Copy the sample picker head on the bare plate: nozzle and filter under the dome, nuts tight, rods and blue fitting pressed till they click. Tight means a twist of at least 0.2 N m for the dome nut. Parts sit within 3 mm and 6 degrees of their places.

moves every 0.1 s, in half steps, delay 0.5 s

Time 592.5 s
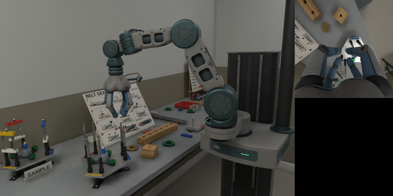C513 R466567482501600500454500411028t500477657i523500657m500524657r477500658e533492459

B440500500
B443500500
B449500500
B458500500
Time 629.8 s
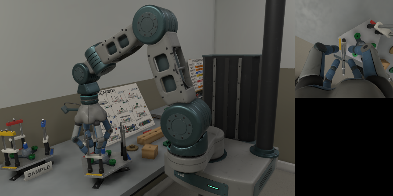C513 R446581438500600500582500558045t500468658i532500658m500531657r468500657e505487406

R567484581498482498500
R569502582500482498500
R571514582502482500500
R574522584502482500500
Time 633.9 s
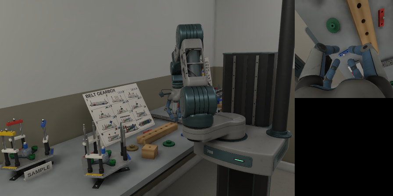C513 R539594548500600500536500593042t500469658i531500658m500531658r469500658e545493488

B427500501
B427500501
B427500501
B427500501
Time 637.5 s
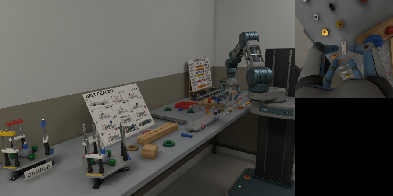C513 R652607681500600500535500594050t500465658i534500658m500534658r466500658e656498626

R500508500
hold
hold
Rt500505500i495500500m500495500r505500500
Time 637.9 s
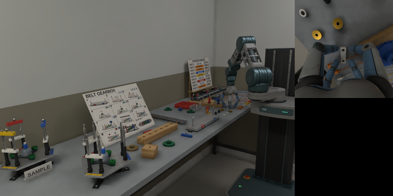C513 R651619681500600500535500594050t500465658i534500658m500534658r466500658e655502631

hold
Rt500505500i495500500m500495500r505500500
Rt500505500i495500500m500495500r505500500
Rt500505500i495500500m500495500r505500500
Rt500505500i495500500m500495500r505500500
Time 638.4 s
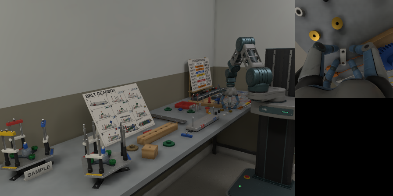C513 R651620681500600500535500594049t500466658i534500658m500534657r466500658e655503632

Rt500505500i495500500m500495500r505500500
Rt500505500i495500500m500495500r505500500
Rt500501500i498500500m500495500r505500500
Rt500506497i490500496m500491496r509500496
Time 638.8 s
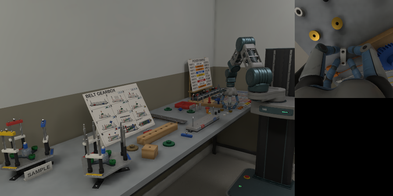C513 R651620681500600500535500594036t500473658i528500657m500527657r472500658e655503632

Rt500517490i473500485m500474485r526500485
R500504498t500527483i460500472m500461472r539500472
R500498498t500528482i459500469m500459469r541500469
R500496498t500523486i465500474m500465474r535500474
R500480500i464500473m500464473r536500473
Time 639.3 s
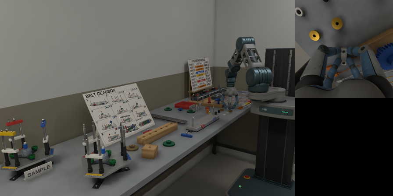C513 R651620681500600500535500594027t500477658i524500658m500523658r476500658e655503632

R500456500t500524485m500464472r537500472
R500430498
R500410498
R495404493500496500500
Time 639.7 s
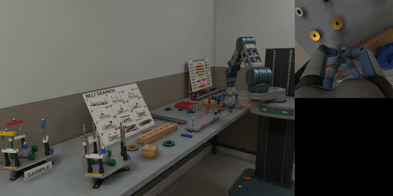C513 R651620681500600500535500594017t500482654i518500655m500518655r482500655e655502631

R485410480500488500500
R468426460498474500500
R450442439498460498500
R440456424498452498500
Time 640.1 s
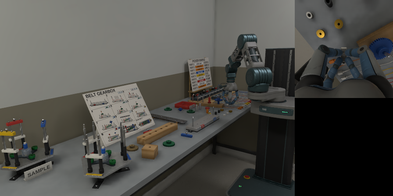C513 R651606681500600500535500594017t500482654i518500655m500518655r482500655e656496624

R435462419498448500500
R435464419498448500500
R435464417500448500500
R435464417500446500500
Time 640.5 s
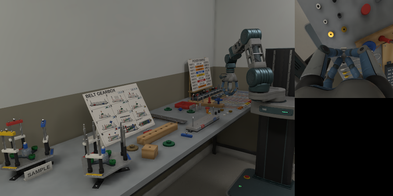C513 R645590673500600501518499598017t500482654i518500655m500518655r482500655e656490610

R435464417498446500500
R433464417498448500500
R433464417498448500500
R435464417498446500500
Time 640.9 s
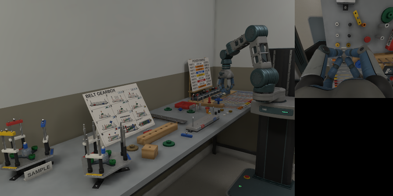C513 R631582656500600501479499598017t500482654i518500655m500518655r482500655e658487595

R433464419498446500500
R435466421500448500500
R438466423500450500500
R448472435498458500500
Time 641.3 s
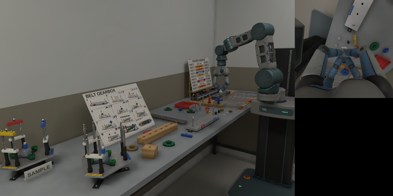C513 R617574638500600500443500582017t500482654i518500655m500518655r482500655e661486585

R463480455498472500500
R478490475498484500500
R492496489
hold
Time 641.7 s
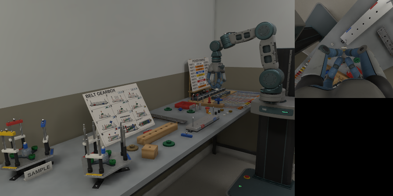C513 R604567620500600501416500555017t500482654i518500655m500518655r482500655e661486580

R500500502500500502500
hold
hold
B501500500
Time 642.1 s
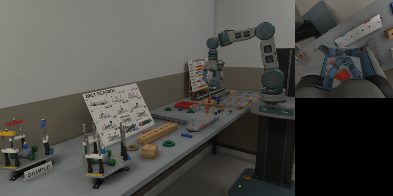C513 R598564614501600500409501542017t500482654i518500655m500518655r482500655e660486579

B505500500
B511500500
B517500500
B522500500
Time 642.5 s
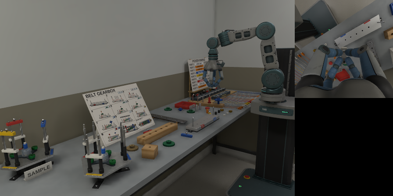C513 R598564614500600500409500542017t500482654i518500655m500518655r482500655e661486579

B527500500
B533500499
B538500499
B543500499
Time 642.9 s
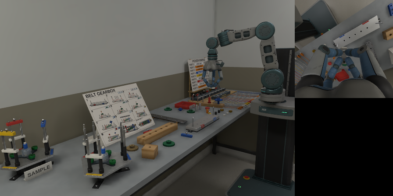C513 R596564610500600500409500542017t500482654i518500655m500518655r482500655e658486576

B548500500
B552500500
B556500499
B559500499
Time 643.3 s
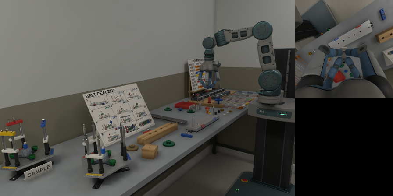C513 R586564600500600500409500542017t500482654i518500655m500518655r482500655e649486565

B562500499
B565500499
B568500499
B570500499
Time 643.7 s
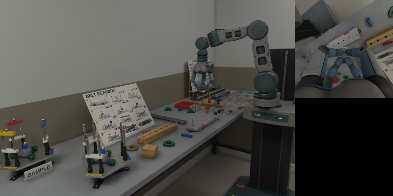C513 R572564583500600500409500542017t500482654i518500655m500518655r482500655e634486548

B571500499
B571500499
B572500499
B573500499
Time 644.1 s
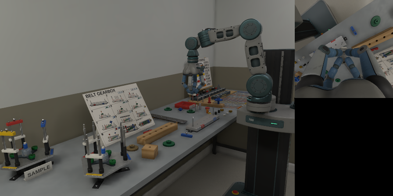C513 R553564561500600500409500542017t500482654i518500655m500518655r482500655e615486526

B572500499
B571500499
B570500499
B568500499
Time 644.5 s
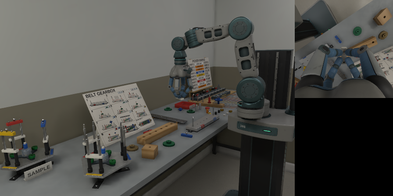C513 R532564537500600500410500543017t500482654i518500655m500518655r482500655e594486502

B566500499
B564500500
B561500500
B557500499
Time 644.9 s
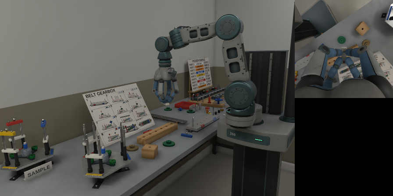C513 R511564513500600500410500543017t500482654i518500655m500518655r482500655e573486478

B553500499
B549500499
B544500500
B540500500
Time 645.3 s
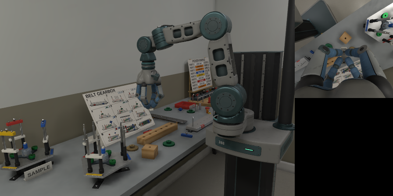C513 R492564492500600500410500543017t500482654i519500655m500518655r482500655e554486457

B535500500
B530500499
B524500499
B519500500
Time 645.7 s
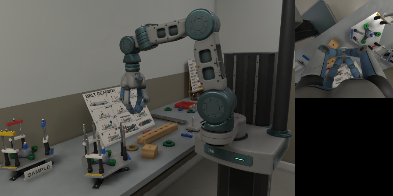C513 R478564476500600500410500543017t500482654i519500655m500518655r482500655e540486440

B513500500
B507500500
hold
hold
